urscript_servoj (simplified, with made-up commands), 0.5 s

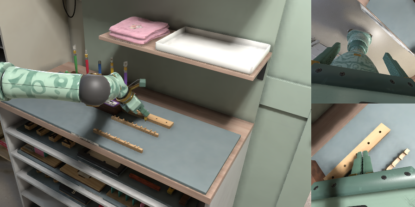R joints 85 91 -102 99 58 -67 -72, 423 -659 915, 35 -56 -75, -85 -53 0, 3. L joints 130 13 -84 100 164 -118 131, 349 -2 1213, 0 0 -100, 0 -100 0, 110. Torso joints 325. Base. Camera -634 -789 1609, 85 7 -52, 11 -99 5
right: servoj([1.4830, 1.5853, -1.7854, 1.7245, 1.0168, -1.1651, -1.2548])
right: rq_move(248)
left: servoj([2.2697, 0.2268, -1.4734, 1.7465, 2.8579, -2.0676, 2.2799])
left: rq_move(0)
set_torso([0.325])
set_base([0.000, 0.000, 0.0000])

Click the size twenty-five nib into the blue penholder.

right: servoj([1.5221, 1.6229, -1.7113, 1.8398, 1.0949, -1.3220, -1.2442])
right: rq_move(254)
set_base([0.000, 0.000, -0.0003])
